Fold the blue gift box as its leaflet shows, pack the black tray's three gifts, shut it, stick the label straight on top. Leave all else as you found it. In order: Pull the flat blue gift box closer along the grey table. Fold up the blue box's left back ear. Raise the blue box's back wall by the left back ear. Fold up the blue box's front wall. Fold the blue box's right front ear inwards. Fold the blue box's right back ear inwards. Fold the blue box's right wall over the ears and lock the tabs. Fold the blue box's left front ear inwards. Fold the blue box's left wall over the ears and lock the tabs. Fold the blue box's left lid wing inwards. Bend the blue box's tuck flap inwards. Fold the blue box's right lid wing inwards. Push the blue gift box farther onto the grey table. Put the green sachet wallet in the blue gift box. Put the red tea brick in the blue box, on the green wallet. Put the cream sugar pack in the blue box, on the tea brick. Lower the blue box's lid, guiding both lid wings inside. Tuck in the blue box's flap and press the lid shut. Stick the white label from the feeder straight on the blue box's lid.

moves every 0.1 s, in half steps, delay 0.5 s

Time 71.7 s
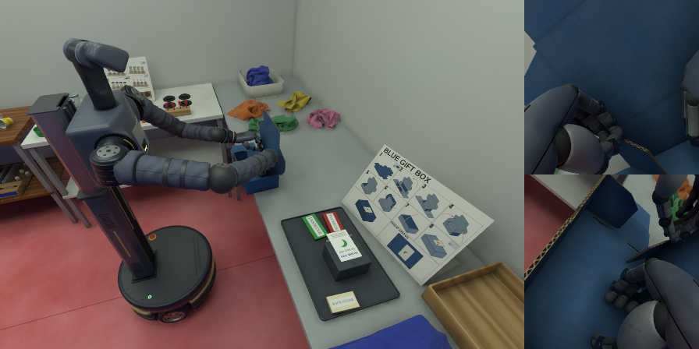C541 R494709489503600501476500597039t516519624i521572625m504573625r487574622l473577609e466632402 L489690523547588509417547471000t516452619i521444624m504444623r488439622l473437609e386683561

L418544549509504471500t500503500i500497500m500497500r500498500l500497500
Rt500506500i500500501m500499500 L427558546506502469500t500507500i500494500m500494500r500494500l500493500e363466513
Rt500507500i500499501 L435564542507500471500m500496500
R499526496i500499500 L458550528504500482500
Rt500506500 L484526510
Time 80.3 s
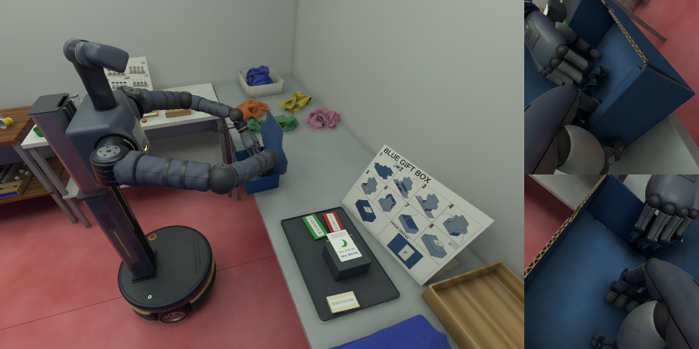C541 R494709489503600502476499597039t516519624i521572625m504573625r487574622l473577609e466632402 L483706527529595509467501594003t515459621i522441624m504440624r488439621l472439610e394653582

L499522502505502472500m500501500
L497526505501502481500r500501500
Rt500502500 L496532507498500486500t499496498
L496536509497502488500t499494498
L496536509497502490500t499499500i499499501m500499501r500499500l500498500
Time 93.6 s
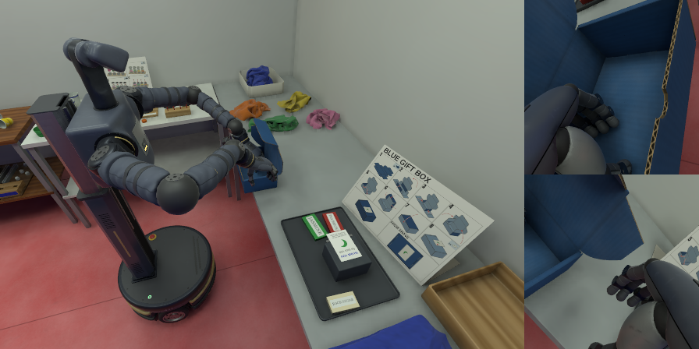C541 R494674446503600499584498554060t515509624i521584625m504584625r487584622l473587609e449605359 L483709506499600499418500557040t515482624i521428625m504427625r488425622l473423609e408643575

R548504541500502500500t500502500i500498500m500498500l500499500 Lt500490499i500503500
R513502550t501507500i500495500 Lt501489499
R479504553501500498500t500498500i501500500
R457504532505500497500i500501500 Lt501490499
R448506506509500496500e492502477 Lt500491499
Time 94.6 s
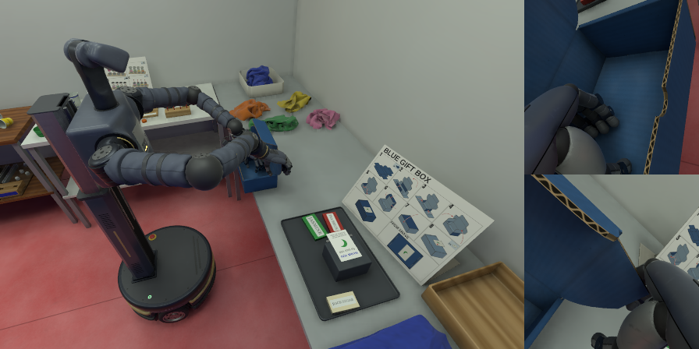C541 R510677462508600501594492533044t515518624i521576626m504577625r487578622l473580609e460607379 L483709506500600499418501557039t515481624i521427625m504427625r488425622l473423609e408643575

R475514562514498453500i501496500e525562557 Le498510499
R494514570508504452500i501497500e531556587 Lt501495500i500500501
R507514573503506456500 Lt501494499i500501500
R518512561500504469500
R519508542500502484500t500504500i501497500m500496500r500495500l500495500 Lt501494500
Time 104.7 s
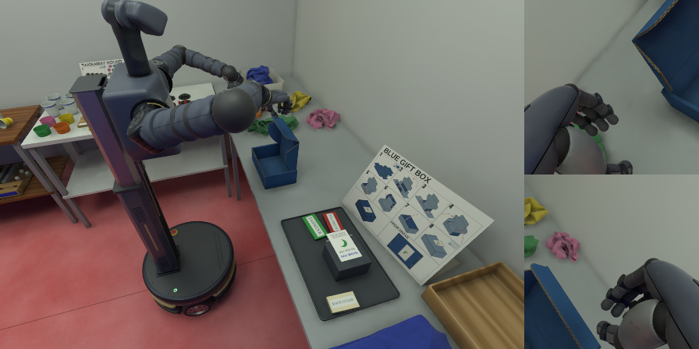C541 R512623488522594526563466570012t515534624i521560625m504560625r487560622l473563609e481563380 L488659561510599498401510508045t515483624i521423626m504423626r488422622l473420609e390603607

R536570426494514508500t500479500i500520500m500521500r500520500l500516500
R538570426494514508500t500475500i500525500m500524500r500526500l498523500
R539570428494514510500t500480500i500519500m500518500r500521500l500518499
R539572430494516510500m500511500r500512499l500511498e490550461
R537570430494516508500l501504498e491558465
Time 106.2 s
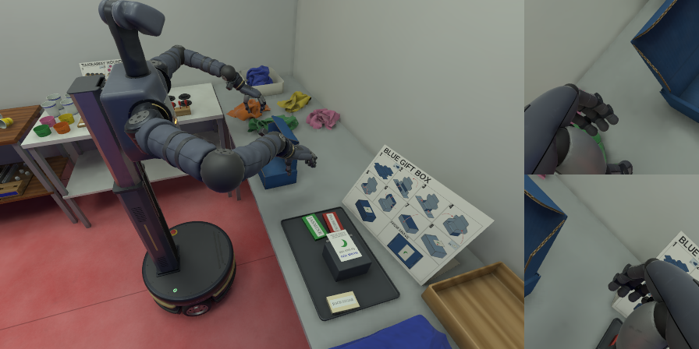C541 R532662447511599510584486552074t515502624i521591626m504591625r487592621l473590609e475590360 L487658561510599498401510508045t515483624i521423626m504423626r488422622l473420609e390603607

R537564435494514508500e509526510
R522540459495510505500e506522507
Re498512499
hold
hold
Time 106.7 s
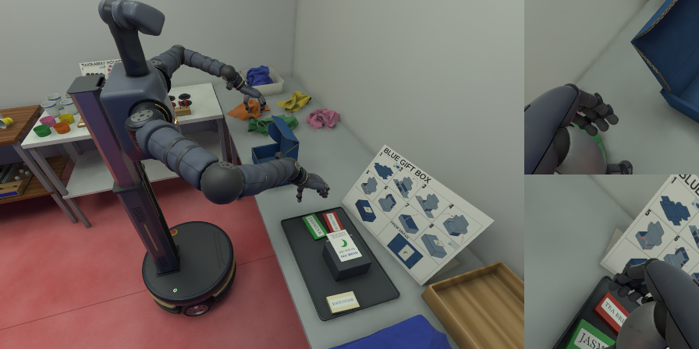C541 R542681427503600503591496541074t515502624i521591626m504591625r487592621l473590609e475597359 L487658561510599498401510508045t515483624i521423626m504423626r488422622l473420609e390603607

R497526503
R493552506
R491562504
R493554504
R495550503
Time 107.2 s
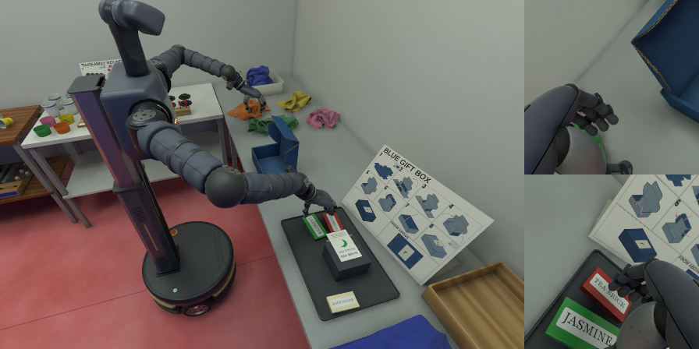C541 R547690418499600500594501535074t515502624i521591626m504591625r487592621l473590609e476601360 L487658561510599498401510508045t515483624i521423626m504423626r488422622l473420609e390603607

R498544501t500505500i500496500m500496500r500495500l499497500
R499532498t500512500i500489500m500488500r500487500l499490500
R502518499t500512500i500489500m500488500r500487500
R504506501t500501500i500501500m500500499r500495500l499499499e506500507
R507502502t501507500i500498500m500500499r500499500l500501499e508496508
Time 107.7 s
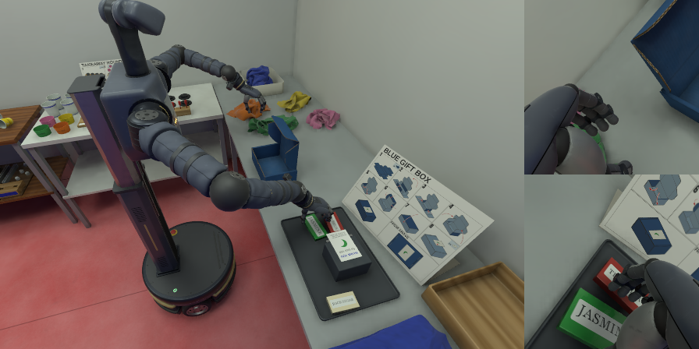C541 R545702419499600500594501535074t515502624i521591626m504591625r487592621l473590609e477607363 L487659561510599498401510508045t515483624i521423626m504423626r488422622l473420609e390603607

Rt501516498i500494499m500498499r500498500e508498508
R502502501t502524497i500488499m500494500
Rm500495500r501496500
Rt501523496i500486498m500492499l500497500
Rl500496500
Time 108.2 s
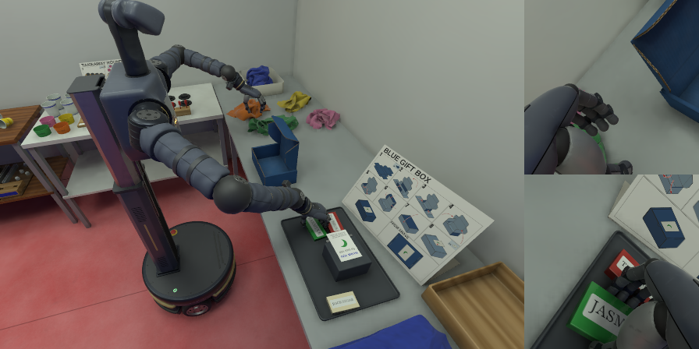C541 R546709419500600500594500535056t515510624i521582626m504581625r487580621l472580609e479611365 L487658561510599498401510508045t515483624i521423626m504423626r488422622l473420609e390603607

R501500502500498500500t500522496
R498490501
R498474499
R499446498
R502428499
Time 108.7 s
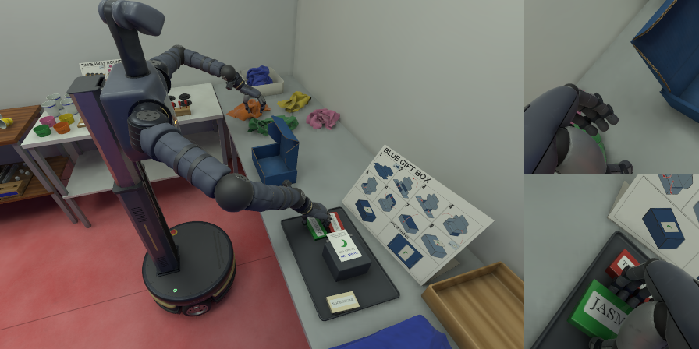C541 R546709420500600500594500535052t516515624i521582625m504581625r488580621l473579609e479611366 L487658561510599498401510508045t515483624i521423626m504423626r488422622l473420609e390603607

R500448500
hold
R500500500
hold
hold
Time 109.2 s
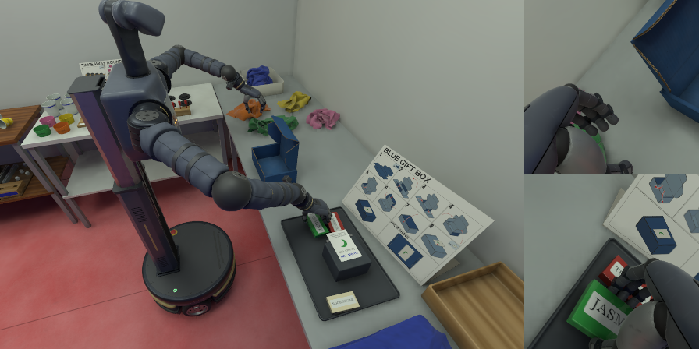C541 R546701420500600500594500535052t516514625i521581625m504581625r488580622l473577609e478608364 L487659561510599498401510508045t515483624i521423626m504423626r488422622l473420609e390603607

hold
R464480522500502500500
R429464546
R411456554500502500500e480492478
R410456553e486490485
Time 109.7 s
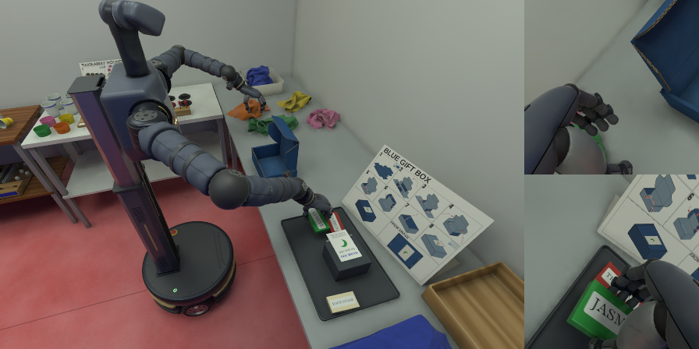C541 R546697420500600500594500535052t516514625i521581625m504581625r488580622l473577609e477604362 L487659561510599498401510508045t515483624i521423626m504423626r488422622l473420609e390603607

R413458554500502500500e491492490
R416462557501504502500e502494501
R423466562501506502500
R429472568499510504500
R438482578499514504500
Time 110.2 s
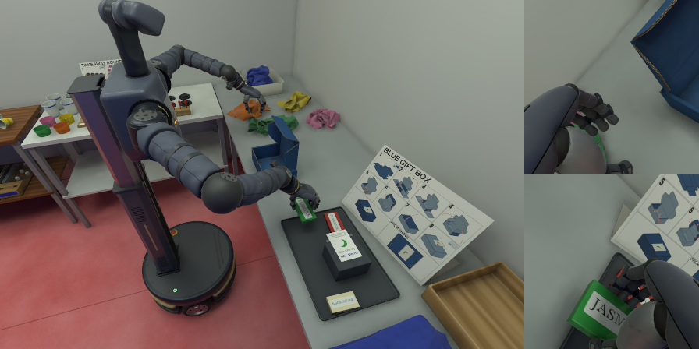C541 R532689428500600500594500534052t516514625i521581625m504581625r488580622l473577609e474603358 L487658561510599498401510508045t515483624i521423626m504423626r488422622l473420609e390603607

R447490588499520504500e566512584
R457498596500524506500e571514605
R467504602498524507500
R476508606497520505500
R482510606499512502500t499523496i499487499m501493499r500496499
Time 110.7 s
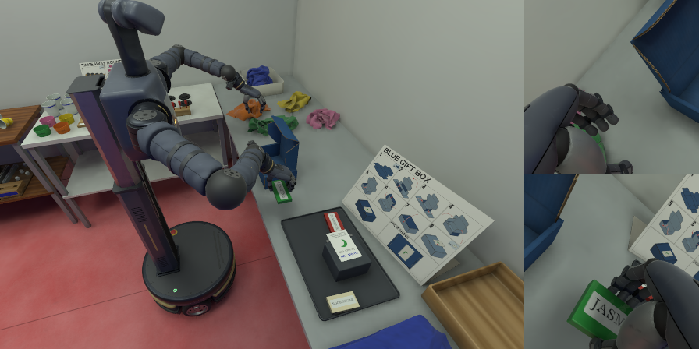C541 R511680445499600500596501528052t516514625i521581625m504581625r488580622l473577609e476603361 L487658561510599498401510508045t515483624i521423626m504423626r488422622l473420609e390603607

R491514606500502500500e526524613
R501516605501492498500e517514603
R507518606501484496500e509512597
R513520604501478496500e502514586
R516524599502476493500t500522496i500488499r500497500e497516575
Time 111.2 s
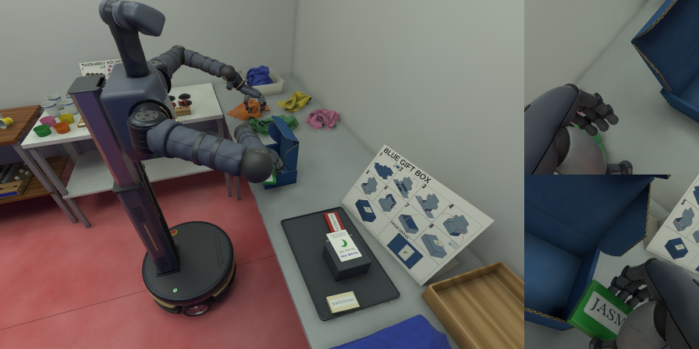C541 R501681471495600500599505509052t516514625i521581625m504581625r488580622l473577609e492609389 L487658561510599498401510508045t515483624i521423626m504423626r488422622l473420609e390603607

R516534585502480493500e493520566
R514554554501486496500e489532546
R512572524e488540524
R512580505e487544512
R510574499e486540508
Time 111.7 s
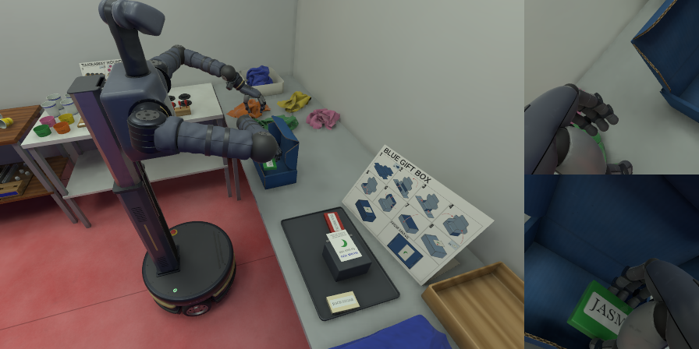C541 R503685499497600499598503520052t515514625i521581625m505581625r487580621l473577609e496614416 L487658561510599498401510508045t515483624i521423626m504423626r488422622l473420609e390603607

R506556498e488530503
R502538499t500516498i500491499m500495499r500497500e491522504
R500520500t500505500i500497500m500498500r500499500e496510501
Rt500499500i500501500m500501500r500501500l500501500
Rt500498500i500503500m500502500r500503500l500503500
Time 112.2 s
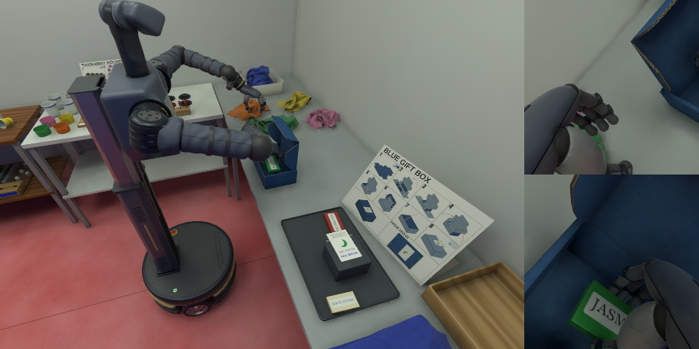C541 R506702510499600499596501528052t515514625i521581625m505581625r487580621l473577609e493622428 L487659561510599498401510508045t515483624i521423626m504423626r488422622l473420609e390603607

Rt500498500i500504500m500504500r500504500l500504500
Rt500497500i500504500m500504500r500505500l500505500
Rt500492500i500508500m500508500r500506500l500509500
Rt500494500i500509500m500509500
Rm500508500
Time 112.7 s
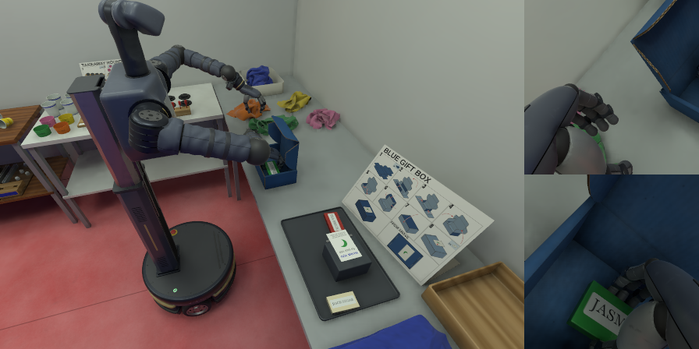C541 R507709510500600500596500528055t515512625i521582625m505582625r487581621l473577609e492627430 L487659561510599498401510508045t515483624i521423626m504423626r488422622l473420609e390603607

Ri500501500
Ri500497500m499504501
Ri500496500m499502501
hold
Rm499501500
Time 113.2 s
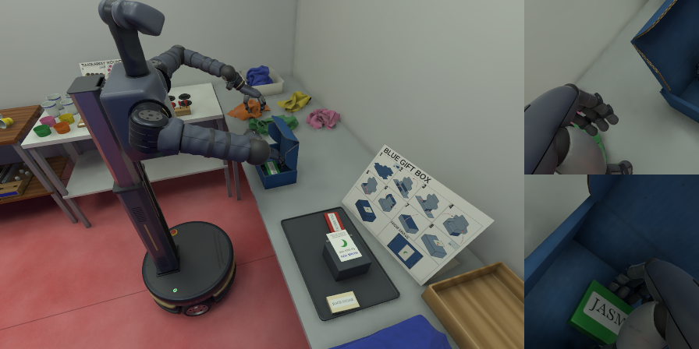C541 R506709510500600500596500528071t515505625i521592626m504590625r487588622l473588609e492627429 L487658561510599498401510508045t515483624i521423626m504423626r488422622l473420609e390603607

hold
R501496498m499500500
R498462499m500499500
R493424498m501497500
R490402494m501496500e520444480
R487400483t500499500i500501500m500499500r500502500l499504499e520440472
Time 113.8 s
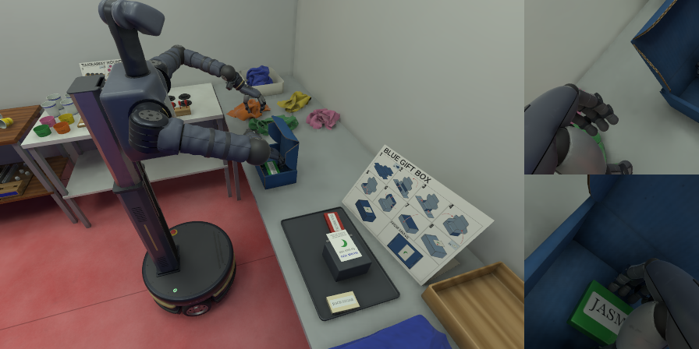C541 R506709510500600500596500528072t515504625i521589626m504593625r487589622l473589609e492627429 L487658561510599498401510508045t515483624i521423626m504423626r488422622l473420609e390603607

R485410458499500504500e516446452
R484424432498500507500e513450430
R484432415498502509500e509448415
R484436409498502509500
R484438407496500509500
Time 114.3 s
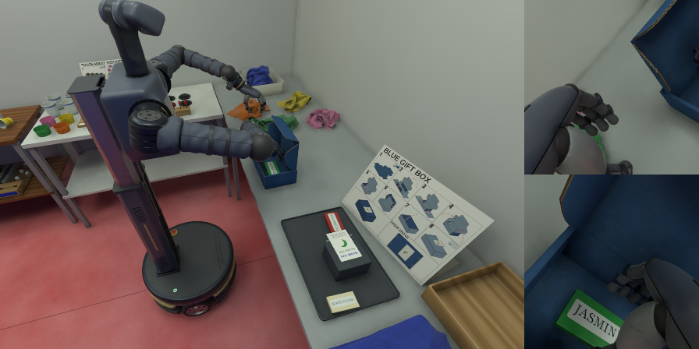C541 R505693509500600500596500528070t515504625i521589626m504590625r487589622l473589609e494620426 L487658561510599498401510508045t515483624i521423626m504423626r488422622l473420609e390603607

R486440408496500509500
R498448414498502507500
R512458418497502505500e475466413
R532472423499502502500e472474418
R550484431500502500500e467486424
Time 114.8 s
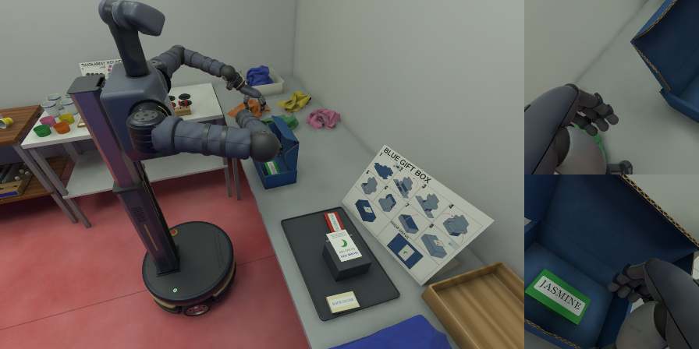C541 R501673489494600499596506527072t515504625i521590626m504591625r487591622l472593608e497606408 L487659561510599498401510508045t515483624i521423626m504423626r488422622l473420609e390603607

R571498440501504496500e470496442
R587508446502506491500e475502453
R591520447502504491500e477508461
R591526445500504494500
R588532442500504494500
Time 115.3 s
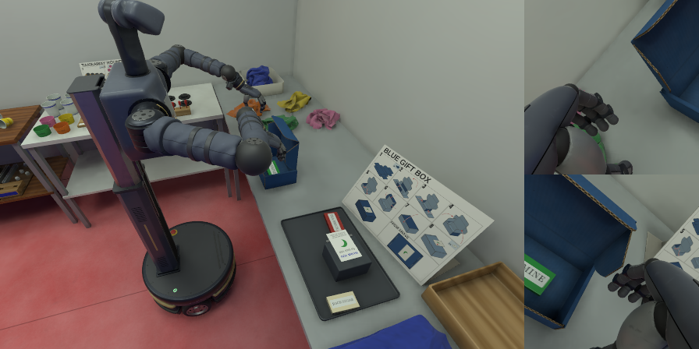C541 R504662467490600498596510525072t515504625i521590626m504591625r487591622l472593608e491598384 L487658561510599498401510508045t515483624i521423626m504423626r488422622l473420609e390603607

R585536438500504494500
R580542435501502496500
R578544434501502498500e491512488
R578548434e494512493
R578546434501502498500e501514502
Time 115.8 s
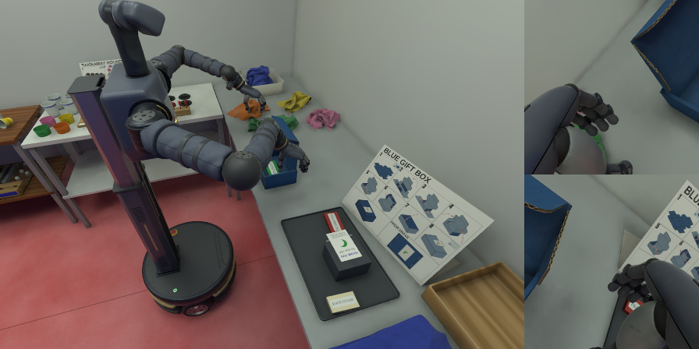C541 R527666453496600499597504522072t515504625i521590626m504591625r487591622l472593608e485599372 L487658561510599498401510508045t515483624i521423626m504423626r488422622l473420609e390603607

R575548433e501516504
R577546432499502498500e507518513
R577546432499502498500e511520520
R571544440e512522524
R544528462501502498500e508516516
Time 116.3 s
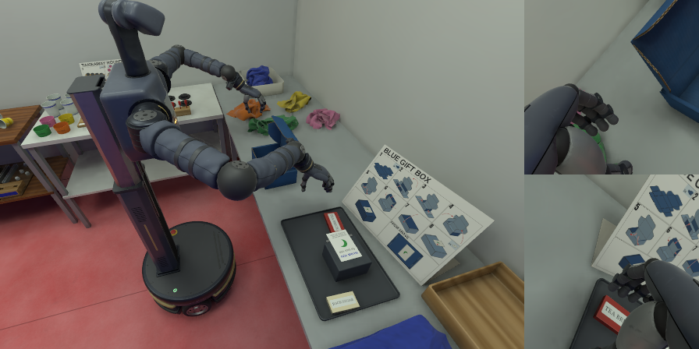C541 R549678436498600500598502520072t515504625i521590626m504591625r487591622l472593608e482602367 L487658561510599498401510508045t515483624i521423626m504423626r488422622l473420609e390603607

R515510488
R502498499499500498500
hold
R499500504
L500500500
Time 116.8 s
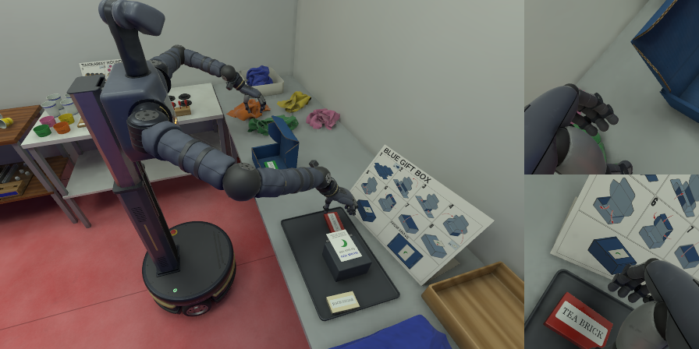C541 R568690418499600500598501519072t515504625i521590626m504591625r487591622l472593608e484607371 L487659561510599498401510508045t515483624i521423626m504423626r488422622l473420609e390603607

R500500500
hold
R498506501
R496538507500506500500
R495572512500510500500
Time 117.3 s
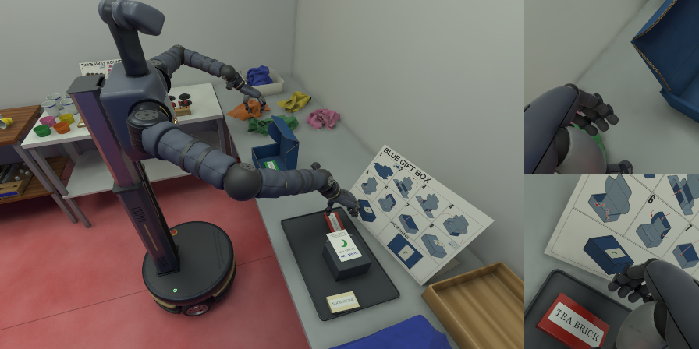C541 R569690418500600500598500519072t515504625i521590626m504591625r487591622l472593608e484608372 L487659561510599498401510508045t515483624i521423626m504423626r488422622l473420609e390603607

R496582509500508500500
R499572502t500503500i500496500m500496500r500496500l500497501
R500548500t500510500i500489500m500488500r500488500l500489501
R500524500t500510500i500489500m500488500r500488500l500487501
Rt500510500i500495500m500494500r500495500l500495500
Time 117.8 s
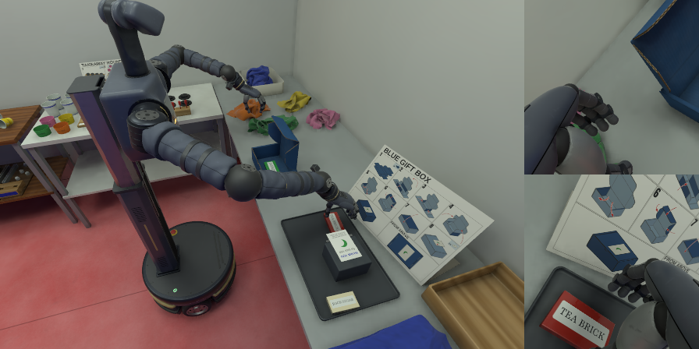C541 R568695419500600500599500516072t515504625i521590626m504591625r487591622l472593608e485610373 L486658561510599498401510508045t515483624i521423626m504423626r488422622l473420609e390603607

Rt500496500i500495500m500495500r500496500l500497500
Rt501506500m500498500r500496500l500497500
Rt501515498i500491499m501496499 L502500499
Rt501525496i499490498m501497499
Rt501523496m500496499r501497499
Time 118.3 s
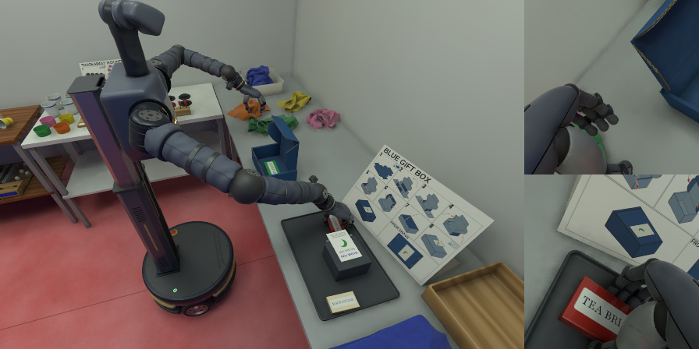C541 R568709420500600500599500514054t515511625i521581626m504580625r487580622l472581609e486619379 L487658561510599498401510508045t515483624i521423626m504423626r488422622l473420609e390603607

Rt501524496i499486498m500492499r501496499l500496500
R499500498t500523496i500485498m500491499
R499490498e503488497
R499476498e499478490
R501446502e494468479
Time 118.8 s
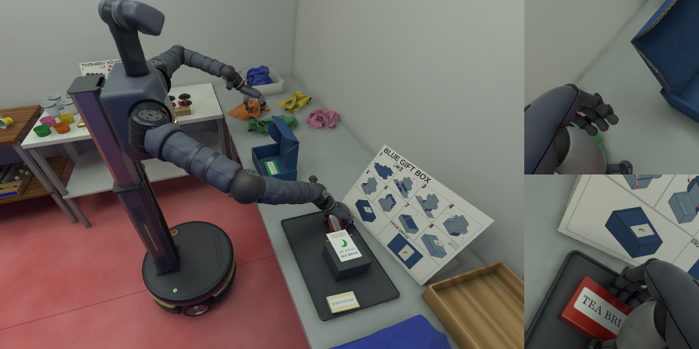C541 R568709420500600500599500514051t516513625i521579625m504579625r487579622l472578609e486619379 L487658561510599498401510508045t515483624i521423626m504423626r488422622l473420609e390603607

R501426502e493460475
R500444500t499522496i500487498m500493498r500497500
Rt499521496i500488498
hold
Rt500521497m500494499
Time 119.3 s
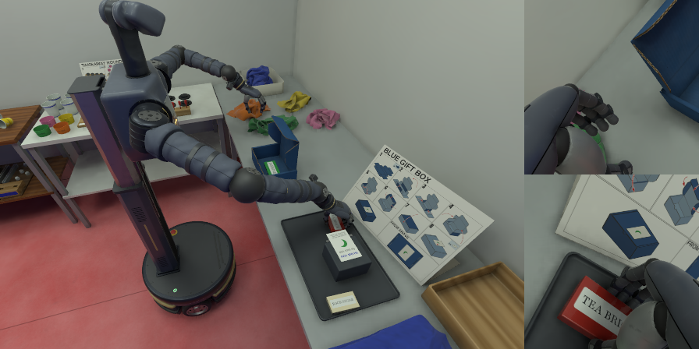C541 R568706419500600500599500514050t516513625i521579625m504578625r488578621l472574609e486617378 L487659561510599498401510508045t515483624i521423626m504423626r488422622l473420609e390603607

hold
hold
R459486525500494500500
R422474550500490500500
R406466560500488500500
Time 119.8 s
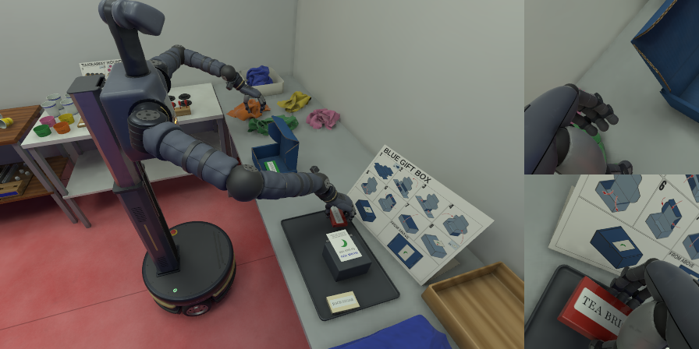C541 R568697420500600500599500514051t515512624i521578625m504578625r487578622l472574609e485611375 L487659561510599498401510508045t515483624i521423626m504423626r488422622l473420609e390603607

R404468560500486500500
R404470560500486500500e486484477
R406472560501488502500
R406470558501490502500
R403470557500492500500
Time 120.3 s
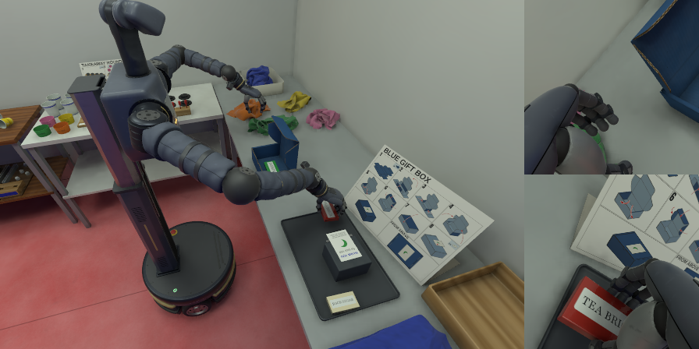C541 R558694426500600500598500518051t515512624i521578625m504578625r487578622l472574609e483610371 L487659561510599498401510508045t515483624i521423626m504423626r488422622l473420609e390603607

R401472555500494500500
R401474555
R403476555501500502500e516502523
R403478555501504502500e525502533
R408480557501506502500
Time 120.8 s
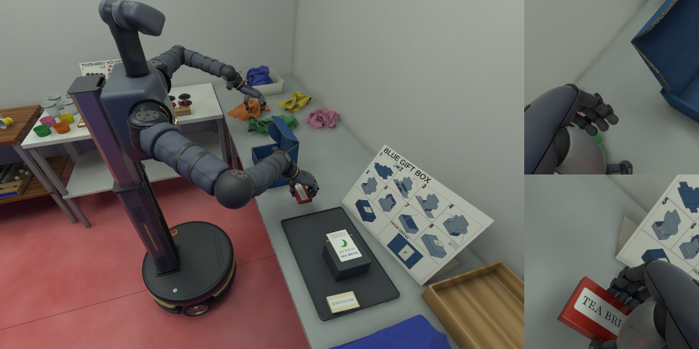C541 R533685442500600500596500529051t515512624i521578625m504578625r487578622l472574609e479607365 L487659561510599498401510508045t515483624i521423626m504423626r488422622l473420609e390603607

R416482559498506501500
R436488562498506501500
R454498568
R477506576501502502500e532522589
R495512584e528518590
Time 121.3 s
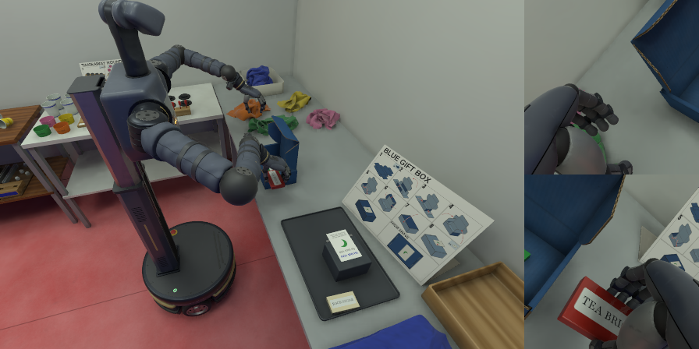C541 R506679456500600501596500529051t515512624i521578625m504578625r487578622l472574609e482609369 L487659561510599498401510508045t515483624i521423626m504423626r488422622l473420609e390603607

R518520590500498500500e522516591
R531526595e515518589
R541528599500496500500e509518589
R544532596e503518584
R539546577502498499500e497524567
